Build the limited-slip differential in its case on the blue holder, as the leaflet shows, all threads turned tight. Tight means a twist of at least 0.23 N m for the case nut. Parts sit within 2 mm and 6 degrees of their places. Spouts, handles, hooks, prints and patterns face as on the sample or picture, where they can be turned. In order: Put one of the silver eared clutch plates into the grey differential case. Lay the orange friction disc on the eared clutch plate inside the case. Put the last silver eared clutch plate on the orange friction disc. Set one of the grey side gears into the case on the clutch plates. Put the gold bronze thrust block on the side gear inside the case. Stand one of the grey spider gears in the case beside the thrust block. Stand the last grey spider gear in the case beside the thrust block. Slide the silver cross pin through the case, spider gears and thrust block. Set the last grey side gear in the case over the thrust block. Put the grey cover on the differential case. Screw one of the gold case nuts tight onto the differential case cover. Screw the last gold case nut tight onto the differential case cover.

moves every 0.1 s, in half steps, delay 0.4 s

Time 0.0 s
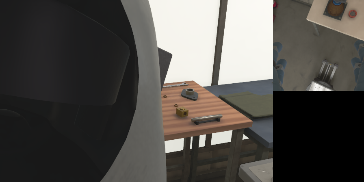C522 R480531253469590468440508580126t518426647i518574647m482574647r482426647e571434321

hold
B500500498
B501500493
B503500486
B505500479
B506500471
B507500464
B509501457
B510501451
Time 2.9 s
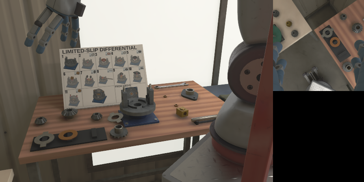C522 R443531424456590509536508593126t518426647i518574647m482574647r482426647e549434383

B505515431
B505514436
B503512441
B502511447
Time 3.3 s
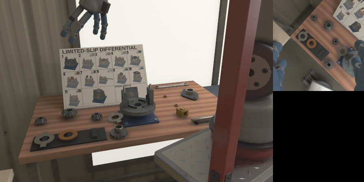C522 R459531457459590519556508582126t518426647i518574647m482574647r482426647e553434393

B501509454
B501508461
B501507467
B500505474
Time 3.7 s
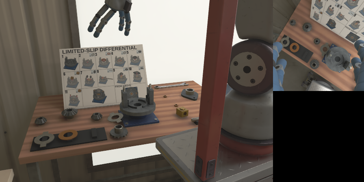C522 R478531479464590526570508571126t518426647i518574647m482574647r482426647e559434398

B500504481
B500502489
hold
hold
